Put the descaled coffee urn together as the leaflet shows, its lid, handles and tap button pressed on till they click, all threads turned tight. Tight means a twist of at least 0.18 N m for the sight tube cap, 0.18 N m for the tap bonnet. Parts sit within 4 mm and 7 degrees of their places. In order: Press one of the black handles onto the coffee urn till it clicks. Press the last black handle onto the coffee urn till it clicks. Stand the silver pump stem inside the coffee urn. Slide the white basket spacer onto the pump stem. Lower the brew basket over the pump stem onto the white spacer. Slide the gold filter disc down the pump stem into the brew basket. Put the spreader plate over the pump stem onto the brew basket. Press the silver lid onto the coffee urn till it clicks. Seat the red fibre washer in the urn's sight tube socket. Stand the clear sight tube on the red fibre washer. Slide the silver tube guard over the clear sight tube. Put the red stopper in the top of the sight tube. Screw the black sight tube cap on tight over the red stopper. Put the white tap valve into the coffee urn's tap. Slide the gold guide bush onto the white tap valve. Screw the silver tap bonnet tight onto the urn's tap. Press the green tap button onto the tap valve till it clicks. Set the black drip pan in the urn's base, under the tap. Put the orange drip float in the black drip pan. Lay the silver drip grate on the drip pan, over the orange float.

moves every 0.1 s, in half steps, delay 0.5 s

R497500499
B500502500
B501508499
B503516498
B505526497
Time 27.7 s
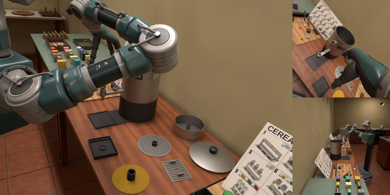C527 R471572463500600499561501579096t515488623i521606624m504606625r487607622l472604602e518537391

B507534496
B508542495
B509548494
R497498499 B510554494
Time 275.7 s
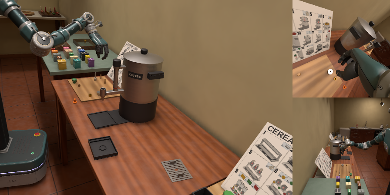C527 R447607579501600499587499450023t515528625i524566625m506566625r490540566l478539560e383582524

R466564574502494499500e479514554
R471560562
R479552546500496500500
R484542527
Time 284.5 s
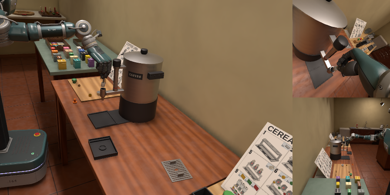C527 R465602495501600500591499459000t515543624i524556626m506551625r490542560l478540554e365558473

R497510503
R497512503
R498510501
R496508501
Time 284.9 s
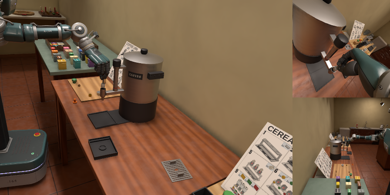C527 R464603496509600503591493459000t515543624i524556626m506551625r490542560l478540554e361558470

R496508501
R496510501
R498510501
R498510501
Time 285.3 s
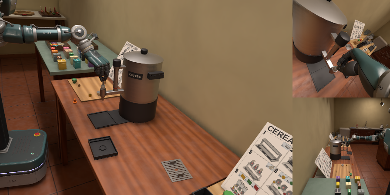C527 R464606496509600503591493459000t515543624i524556626m506550625r490542560l478540554e361558470

R499508503
R497508503
R496508501
R496510501
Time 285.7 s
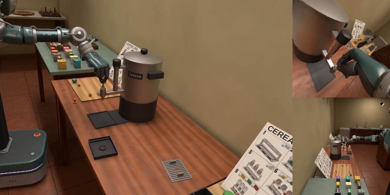C527 R464608496509600503591493459000t515543624i524556626m506550625r490542560l478540554e360559471

R498510501
R498508501
hold
R496500501
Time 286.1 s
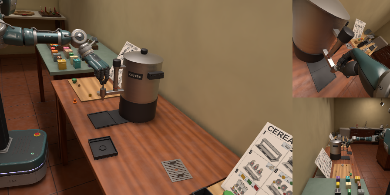C527 R464610496509600503591493459000t515543624i524556626m506550625r490542560l478540554e360560471

hold
hold
hold
Rr499500499
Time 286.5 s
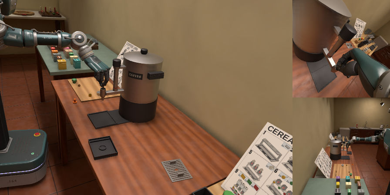C527 R464612496509600503591493459000t515543624i524556626m506550625r490542560l478540554e360561472

Rt501498499i499501499m500505500r500500501l501500501
Rt500487500i500509500m500514501r500498503l501499504
Rt500479501i501514500m500519502r500497504l500499503
Rt500481501m500515501r500498504
Ri499510499m500513500r500500502l500500502
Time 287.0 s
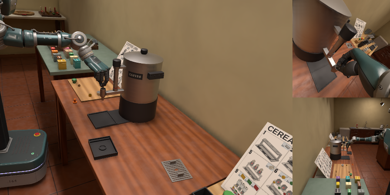C527 R464612496509600503591493459000t515543624i524556626m506550625r490542560l478540554e360561472

Ri499504499m500506499r500500502
Ri499502500m500503500r500501501
Rr500501501l500500502
Rm500499500r500501501
